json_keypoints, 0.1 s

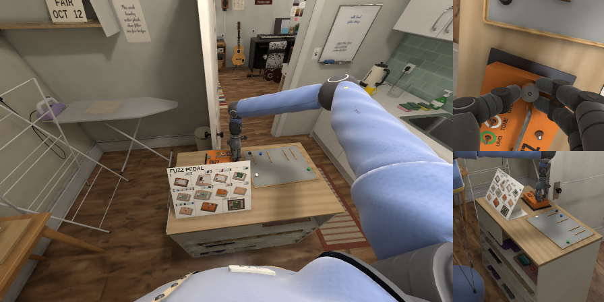R 820 -157 81, 0 0 -100, -99 -15 0, 18, tips 0 -22 175, 15 19 177, -15 18 177. Base. Camera 138 -17 867, 68 -9 -73, -13 -99 0
{"arm": {"points": [820.2, -156.5, 201.0, 839.1, -153.8, 81.0, 801.7, -159.4, 80.9], "thumb": [0.0, -21.7, 175.1], "index": [15.2, 19.2, 176.9], "middle": [-15.2, 18.0, 176.8]}, "base": [0.0, 0.0, 0.000]}

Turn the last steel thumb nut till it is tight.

{"arm": {"points": [820.0, -155.0, 200.5, 836.4, -144.0, 80.5, 804.0, -165.9, 80.5], "thumb": [0.0, -23.0, 175.5], "index": [15.2, 20.4, 177.4], "middle": [-15.2, 19.2, 177.3]}}
